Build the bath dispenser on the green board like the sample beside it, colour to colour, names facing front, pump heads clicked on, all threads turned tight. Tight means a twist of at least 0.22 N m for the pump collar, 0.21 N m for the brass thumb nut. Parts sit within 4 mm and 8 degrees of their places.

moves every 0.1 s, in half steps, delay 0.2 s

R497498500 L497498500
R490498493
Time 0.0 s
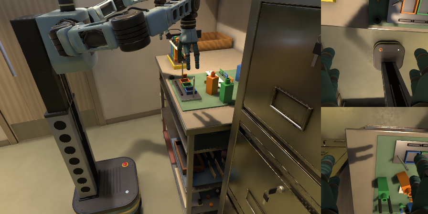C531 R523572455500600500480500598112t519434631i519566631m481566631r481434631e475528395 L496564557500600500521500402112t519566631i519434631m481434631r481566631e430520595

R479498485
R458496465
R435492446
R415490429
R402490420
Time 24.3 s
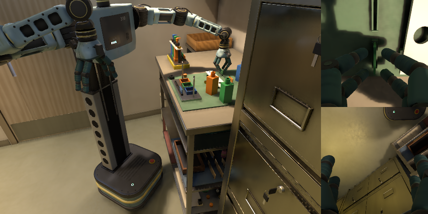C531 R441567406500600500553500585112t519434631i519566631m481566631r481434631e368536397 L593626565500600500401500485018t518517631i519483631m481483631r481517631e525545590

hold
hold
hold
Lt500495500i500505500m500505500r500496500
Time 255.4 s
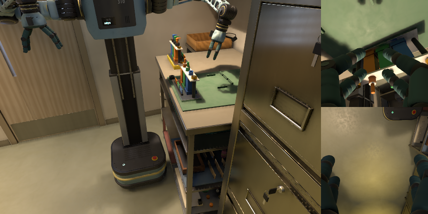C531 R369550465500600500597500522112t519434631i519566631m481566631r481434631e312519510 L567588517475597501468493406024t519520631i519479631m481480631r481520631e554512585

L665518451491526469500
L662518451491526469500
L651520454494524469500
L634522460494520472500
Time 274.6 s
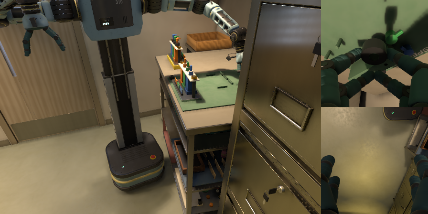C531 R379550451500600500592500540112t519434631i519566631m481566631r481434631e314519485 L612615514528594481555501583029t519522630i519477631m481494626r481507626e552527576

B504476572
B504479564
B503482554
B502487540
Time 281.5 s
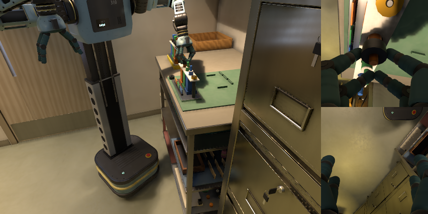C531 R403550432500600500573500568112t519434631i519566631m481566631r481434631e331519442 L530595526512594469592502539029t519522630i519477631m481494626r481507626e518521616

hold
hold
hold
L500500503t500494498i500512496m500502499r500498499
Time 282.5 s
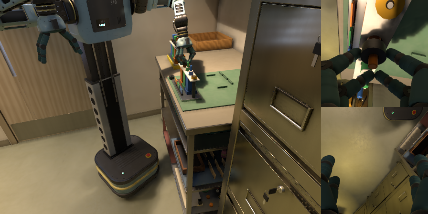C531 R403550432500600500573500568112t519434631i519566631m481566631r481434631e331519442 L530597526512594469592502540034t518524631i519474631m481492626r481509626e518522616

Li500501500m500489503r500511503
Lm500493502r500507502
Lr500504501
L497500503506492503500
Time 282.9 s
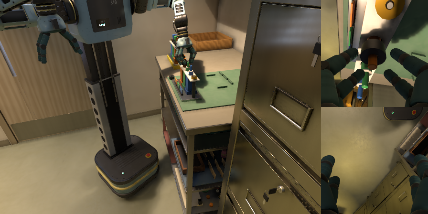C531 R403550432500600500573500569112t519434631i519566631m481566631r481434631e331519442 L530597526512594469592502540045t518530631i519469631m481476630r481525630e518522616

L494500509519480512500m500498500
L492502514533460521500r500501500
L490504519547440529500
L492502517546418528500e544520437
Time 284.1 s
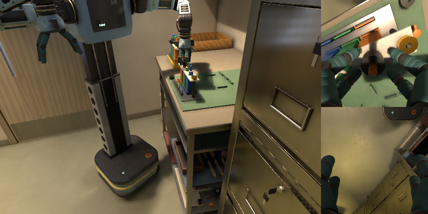C531 R403550432500600500573500568112t519434631i519566631m481566631r481434631e331519442 L528598530500600501527499596042t518530631i519471631m481471631r481529631e526526604

hold
Lt500495500i500506500m500506500r500494500
Lt500489500i500512500m500512500r500488500
Lt500489500i500512500m500512500r500488500
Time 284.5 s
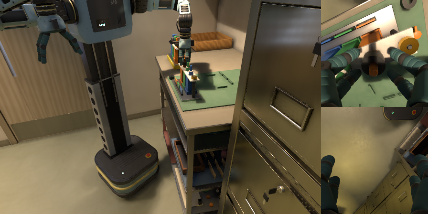C531 R403550432500600500573500569112t519434631i519566631m481566631r481434631e331519442 L528598530500600501526499597042t518530631i519471631m481471631r481529631e526526604

Lt500489500i500511500m500512500r500489500
Lt500496500i500505500m500505500r500495500
Lt500496500i500504500m500504500r500496500
L500498503t500498499i500506498m500506498r500495498
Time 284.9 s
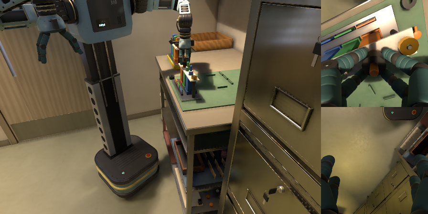C531 R403550432500600500573500568112t519434631i519566631m481566631r481434631e331519442 L528598530500600501526499597018t518517631i519483631m481483631r481516631e526526604

Lt500491496i500516493m500516493r500485493
Lt500485493i500525487m500525487r500476487
Lt500489496i500519491m500518492r500482492
Lt500491497r500484493
L499496501499508499500m500516493
L499496501499544499500
L499498501500586500500i500517493
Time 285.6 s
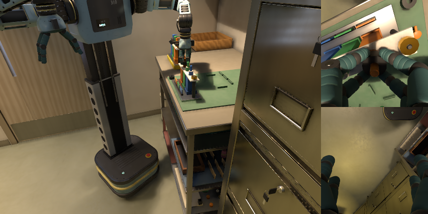C531 R403550432500600500573500568112t519434631i519566631m481566631r481434631e331519442 L528598530500600501526499597012t519514630i519486630m481487630r481513630e526526604

L499500501500618500500
L499500501500632500500t500489495i500520491m500518491r500481491
L499500501500636500500t500487495i500522490m500521490r500479490
L499500501500638500500t500486494i500524488m500523488r500476488
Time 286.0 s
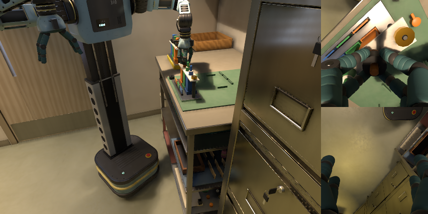C531 R403550432500600500573500569112t519434631i519566631m481566631r481434631e331519442 L528597530501600500559500581012t519514630i519486630m481487630r481513630e526526605

L499500501500638500500t499486494
L499500501500638500500i500525487
L499500501500636500500
L499500501500636500500
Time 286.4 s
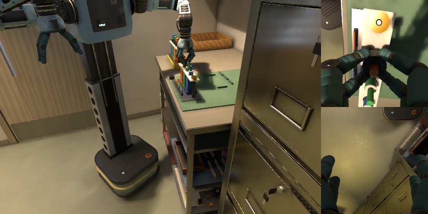C531 R403550432500600500573500569112t519434631i519566631m481566631r481434631e331519442 L528598530500600500599500516011t519513629i519486630m481488630r481513630e525526605

L499500501500638500500
L499500501500638500500e503496500
L500500503500638500500m500520489r500478488
L500500503499638499500
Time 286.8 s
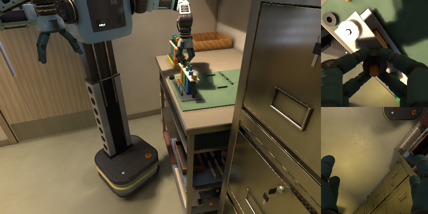C531 R403550432500600500573500568112t519434631i519566631m481566631r481434631e331519442 L528598530500600500575500434011t520513629i519486630m481489629r481511630e526526605

L499498501499638499500
L499498501500638500500
L499498501500638500500
L500498500500638500500
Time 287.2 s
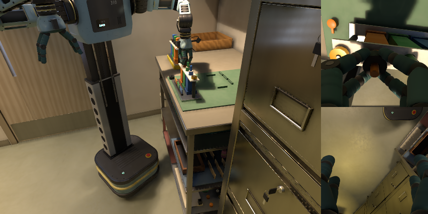C531 R403550432500600500573500568112t519434631i519566631m481566631r481434631e331519442 L528598530500600500516500401011t520513629i519486630m481489629r481512630e526526605

L500498500500638500500
L499498501500638500500
L499498501500638500500e503494497
L499498501500638500500
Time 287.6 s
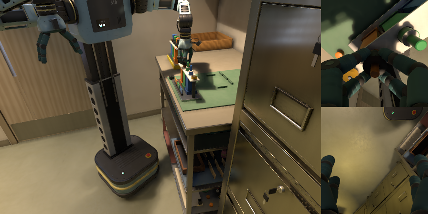C531 R403550432500600500573500569112t519434631i519566631m481566631r481434631e331519442 L528598530500600500441500419011t520513629i519486630m481489629r481512630e526526605

L499498501500638500500i501525487m501520490r501478488
L499498501500638500500
L499498501501636501500
L499498501501636501500
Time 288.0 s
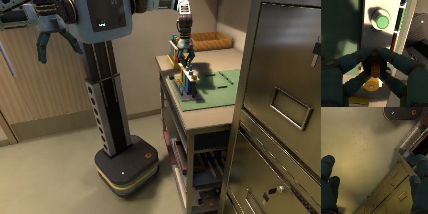C531 R403550432500600500573500568112t519434631i519566631m481566631r481434631e331519442 L528598530500600500401500484011t520513629i519486630m481489629r481512630e526525604

L499498501500638500500
L499498501500638500500i501525487m501519490r501478488
L497498503500638500500i501525487m501519490r501478488
L497498503500630500500i501525487m501519490r501478488
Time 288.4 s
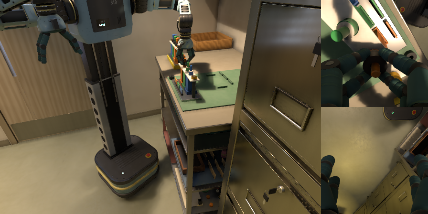C531 R403550432500600500573500568112t519434631i519566631m481566631r481434631e331519442 L528598530500600500419500558011t520513629i519486630m481489630r481512630e526525604

L497498503500594500500i501525487m501519490r501478488
L499498501500552500500i501525487m501519490r501478488
Li501525487m502519490r501478488
Lt498492497i502518492m502512495r502485494
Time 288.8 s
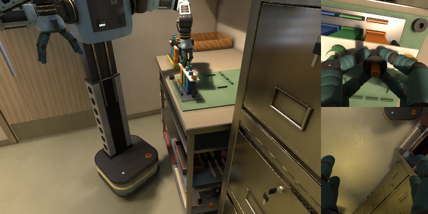C531 R403550432500600500573500568112t519434631i519566631m481566631r481434631e331519442 L528598530500600500478500598011t520513629i519486630m481489630r481512630e526526605

Li502517492m502512495r502486494
Li502518492m502512495r502485493
L497498503t499496498i501509496m501506497r501492496
Lt500499500i500501500m500501500r500499500
L496498501t500502500i500498500m500498500r500502500
Lt500504500i500496500m500497500r500503500
L496500501500476500500t499508500i500494500m500492500r500508500
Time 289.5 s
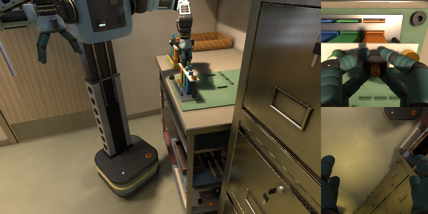C531 R403550432500600500573500568112t519434631i519566631m481566631r481434631e331519442 L528598530500600500486500599013t520514630i519485631m481488630r481513630e526526605

L496500501500432500500t499509501i500493500m500490500r500510500
L499500501500392500500t499506501i500494500m500489500e504494496
L499498501500366500500t500502501i500497500m500494500r500504500
L500498500500358500500m500498500
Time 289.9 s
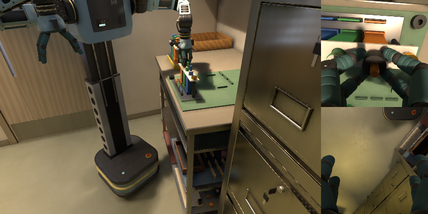C531 R403550432500600500573500569112t519434631i519566631m481566631r481434631e331519442 L528598530500600500474500597025t519521630i519480631m481482630r481519631e526526604

L499498501500356500500
L499500501500356500500
L500500503500356500500
L500500503500356500500
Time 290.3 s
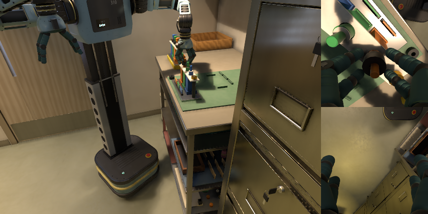C531 R403550432500600500573500568112t519434631i519566631m481566631r481434631e331519442 L528598530500600500414499551030t519523631i519477631m481476630r481523631e526525604

L497500503500356500500
L499498501501356499500
L499498501501356499500
L499498501500356500500
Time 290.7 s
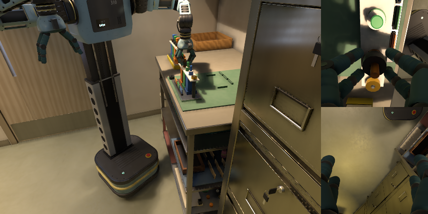C531 R403550432500600500573500569112t519434631i519566631m481566631r481434631e331519442 L528598530499600500404499472030t519523631i519477631m481476630r481523631e526526604

L499500501499356499500
L499500501500356500500
L499500501500356500500
L499498501500356500500e503494500
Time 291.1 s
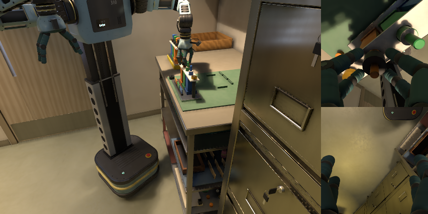C531 R403550432500600500573500568112t519434631i519566631m481566631r481434631e331519442 L528598530499600500456500410030t519523631i519477631m481476630r481523631e526526605

L499498501500356500500
L499498501500356500500
L497500503500356500500
L499500501500356500500
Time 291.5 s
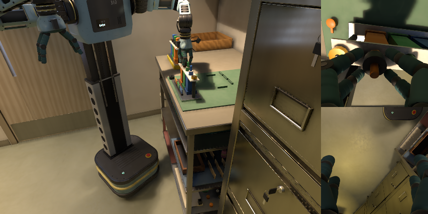C531 R403550432500600500573500568112t519434631i519566631m481566631r481434631e331519442 L528598530500600499535500406030t519523631i519477631m481476630r481523631e526525605

L499500501500356500500
L499500501500356500500
L499498501500356500500
L499498501500356500500
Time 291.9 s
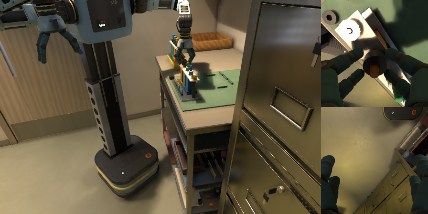C531 R403550432500600500573500569112t519434631i519566631m481566631r481434631e331519442 L528598530500600499593500462030t519523631i519477631m481476630r481523631e526526605

L499498501500356500500
L499500501500380500500
L499500501500424500500
L499500501500464500500
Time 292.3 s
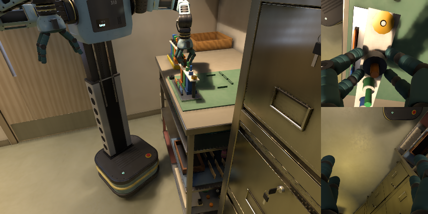C531 R403550432500600500573500568112t519434631i519566631m481566631r481434631e331519442 L528598530501600500591500542030t519523631i519477631m481476630r481523631e525526605

hold
hold
hold
Lt499495500i500505500m500504500r500495500
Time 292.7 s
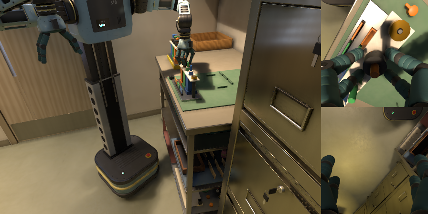C531 R403550432500600500573500569112t519434631i519566631m481566631r481434631e331519442 L528598530501600500571499570030t519523631i519477631m481476630r481523631e526526605

Lt499499500i500502500m500501500r500499500
Lt500493498i500511497m500510498r500490498
L499500501500508500500t500495500i500504500m500508500r500496500
L499500501500546500500t500496501i500504501m500503501r500497501
L499500501500590500500t500498501i500502501m500502501r500498501
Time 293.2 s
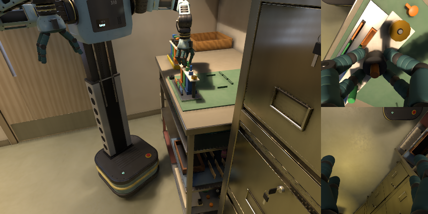C531 R403550432500600500573500568112t519434631i519566631m481566631r481434631e331519442 L528598530501600500571500570024t518520631i519480631m481479630r481520630e526526605

L499500501500626500500t500501500i500501500m500499500r500501500
L499500501500640500500t500494497i500510496m500511496r500490496e503492500
L499500501500644500500t500487494i500519491m500520491r500480491
L499498501500644500500t500483492i500525487m500525487r500473487
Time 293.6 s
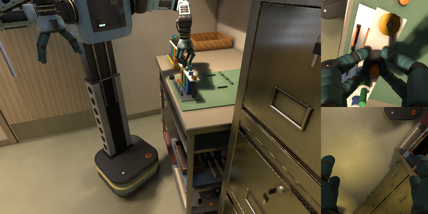C531 R403550432500600500573500569112t519434631i519566631m481566631r481434631e331519442 L528598530500600500593500537016t519516631i519484631m481483631r481518631e526526605

L499498501500644500500t500485494i500522489m500522489r500476489
L499498501500644500500i500522489m500522489r500477489
L499498501500644500500
L497498503500644500500t499487494
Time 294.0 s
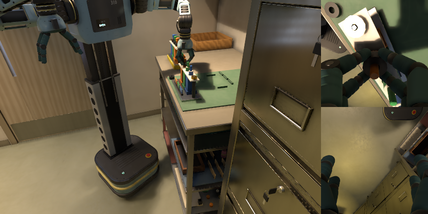C531 R403550432500600500573500569112t519434631i519566631m481566631r481434631e331519442 L528599530500600500591500458008t519512629i519488629m481488629r481513629e526526604

L499496501500644500500
L499498501500646500500
L499498501500646500500
L499498501500646500500
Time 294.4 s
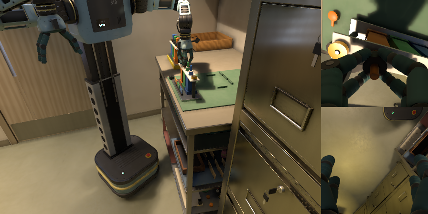C531 R403550432500600500573500568112t519434631i519566631m481566631r481434631e331519442 L528599530500600500531500405008t520512629i519488629m481488629r481513629e526526604

L499498501500644500500
L499498501499644501500
L497498503499644501500e501496499
L497498503499644501500
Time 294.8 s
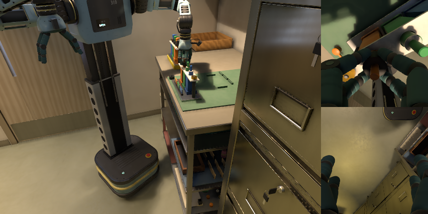C531 R403550432500600500573500568112t519434631i519566631m481566631r481434631e331519442 L528599530500600501451500413008t520512629i519488629m481488629r481513629e526526604

L497496503499644499500
L497496500500644500500
L499498501500646500500
L499498501500646500500
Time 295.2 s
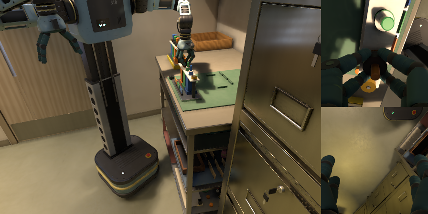C531 R403550432500600500573500568112t519434631i519566631m481566631r481434631e331519442 L528599530500600500403500476008t520512629i519488629m481488629r481513629e526526604

L497498503500646500500
L497498503500644500500
L497498503500644500500e503494497
L499498501500636500500
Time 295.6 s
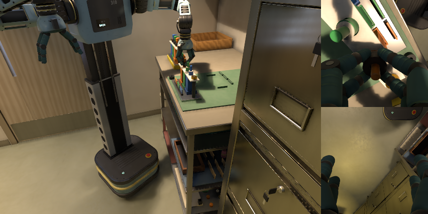C531 R403550432500600500573500568112t519434631i519566631m481566631r481434631e331519442 L528599530500600500417500556008t520512629i519488629m481488629r481513629e526526604

L499496501500598500500
L499496501500554500500
L499496501500520500500
hold
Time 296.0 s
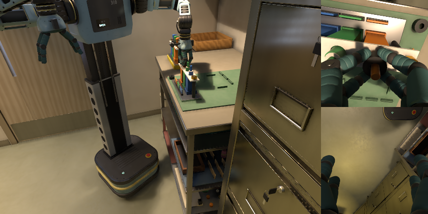C531 R403550432500600500573500568112t519434631i519566631m481566631r481434631e331519442 L528599530500600500478500598008t520512629i519488629m481488629r481513629e526525604

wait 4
L497494503
hold
hold
hold
Lt499493497i500515493m500514493r500485493
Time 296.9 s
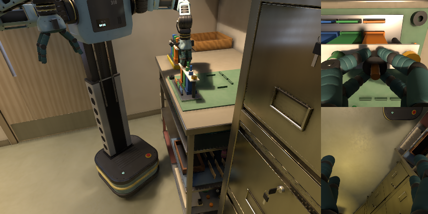C531 R403550432500600500573500569112t519434631i519566631m481566631r481434631e331519442 L528599530500600500487500599008t520512629i519487629m481488629r481513629e526525604

Lt499503500i500501499m500500499r500499499
L496494501500492500500t499510502i500491502m500490502r500509502
L496494501500454500500t499511502i500489502m500489502r500510502
L496496501500412500500t499511502i500489502m500489502r500510502
L499498501500378500500t500505501i500492501m500492501r500506501
L500500500500362500500t500501500i500498500m500498500r500502500
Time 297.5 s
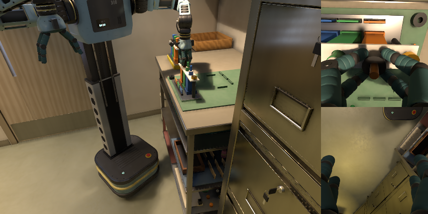C531 R403550432500600500573500568112t519434631i519566631m481566631r481434631e331519442 L528599530500600500480500598022t519519631i519481631m481481631r481519631e526525604

L500500500500358500500
L499500501500356500500i500502500m500502500
L499498501500356500500t500499500r500499500
L497500503500356500500i500501500
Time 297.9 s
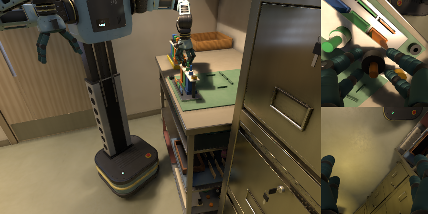C531 R403550432500600500573500569112t519434631i519566631m481566631r481434631e331519442 L528598530500600501414500552032t519524631i519475631m481475631r481524631e526526604

L499498501499356499500
L499500501499358499500
L499500501500358500500e501496501
L499500501500356500500
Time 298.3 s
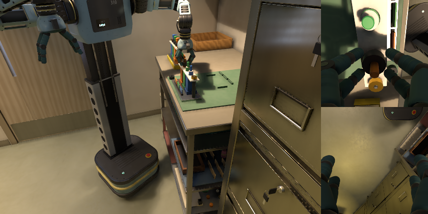C531 R403550432500600500573500569112t519434631i519566631m481566631r481434631e331519442 L528598530499600501402500483030t519523631i519477632m481477631r481523631e526526604

L500498503500356500500
L499498501500356500500
L497498503500358500500
L497500503500356500500
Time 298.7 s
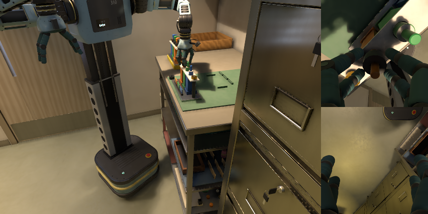C531 R403550432500600500573500568112t519434631i519566631m481566631r481434631e331519442 L528598530499600500445500416030t519523631i519477632m481477631r481523631e526526604

L499500501500356500500
L499500501500356500500
L499498501500358500500
L499498501500358500500
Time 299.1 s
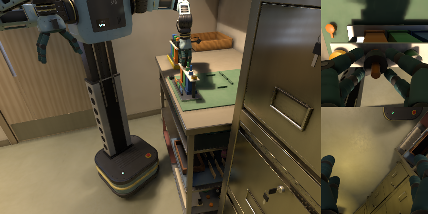C531 R403550432500600500573500569112t519434631i519566631m481566631r481434631e331519442 L528599530499600499524500403030t519523631i519477632m481477631r481523631e525526605

L500500503500356500500e503496497
L499500501500356500500
L499498501500356500500
L499498501501356501500
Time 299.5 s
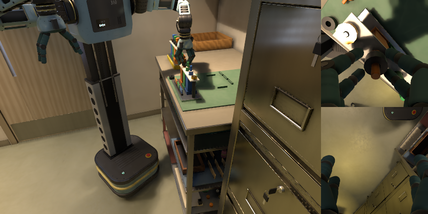C531 R403550432500600500573500568112t519434631i519566631m481566631r481434631e331519442 L528599530500600499587500451030t519523631i519477632m481477631r481523631e525526605

L499498501501356501500
L499500501500364500500
L499500501500402500500
hold
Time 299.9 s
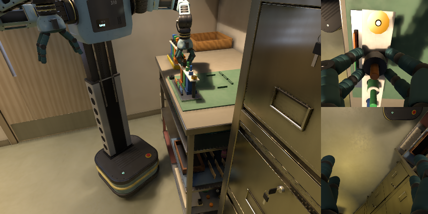C531 R403550432500600500573500568112t519434631i519566631m481566631r481434631e331519442 L528598530500600500595500530030t519523631i519477632m481477631r481523631e526526605

hold
L499498501500496500500
hold
hold
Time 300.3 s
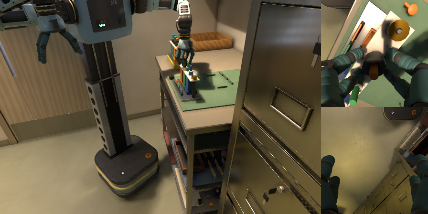C531 R403550432500600500573500569112t519434631i519566631m481566631r481434631e331519442 L528599530500600500574500567030t519523631i519477632m481477631r481523631e526526605

hold
hold
L499500501
L499502501
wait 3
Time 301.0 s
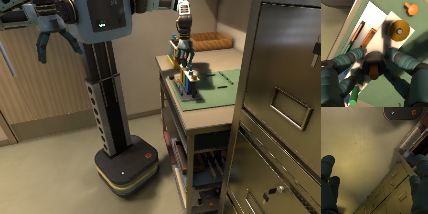C531 R403550432500600500573500568112t519434631i519566631m481566631r481434631e331519442 L528599530500600500574500567030t519523631i519477632m481477631r481523631e526526605

Lt500495500i500506500m500506500r500494500
hold
Lt500495500i500506500m500506500r500494500
L499500501500508500500t500494500i500506500m500506500r500494500
L499500501500546500500t500498500i500504499m500504499r500496499
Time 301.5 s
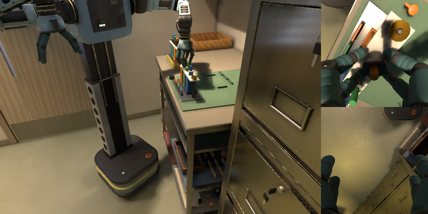C531 R403550432500600500573500568112t519434631i519566631m481566631r481434631e331519442 L528599530500600500574500567022t519519631i519481632m481481631r481519632e526526604

L500500503500590500500t500493497i500511495m500512495r500487495
L500500503500624500500t500490495i500517492m500519491r500481491
L499500501500638500500t500489495i500518492m500519492r500480491
L499498501500642500500t500488494i500521489m500523488r500476488
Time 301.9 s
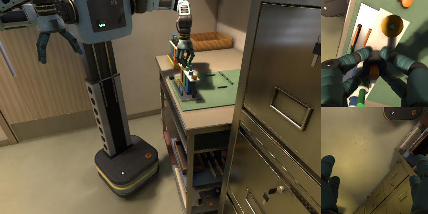C531 R403550432500600500573500569112t519434631i519566631m481566631r481434631e331519442 L528599530500600500590500543012t519514630i519486630m481484631r481516631e526526604

L499498501499644499500t499488494i500521489m500524488r500476488
L499498501499644499500r500475487e501494499
L499498501500644500500
L499498501500644500500
